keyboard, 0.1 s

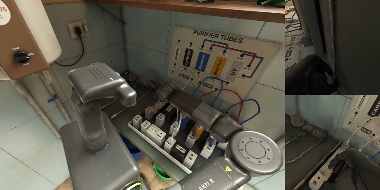R 69 500 530, -32 93 15, 43 0 90, 30, tips 15 24 124, 24 69 126, 7 69 125, -10 40 66, -21 39 60. L 94 658 881, 57 54 62, -73 0 68, 1, tips 15 -36 124, 15 -61 126, 7 -44 72, -10 -40 64, -21 -39 58. Base. Camera 1569, 0 65 76, 100 0 0

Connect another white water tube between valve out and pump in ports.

R> x1 L> r3 x1 middle 0 0 -2 ring 0 0 -2 little 0 0 -1
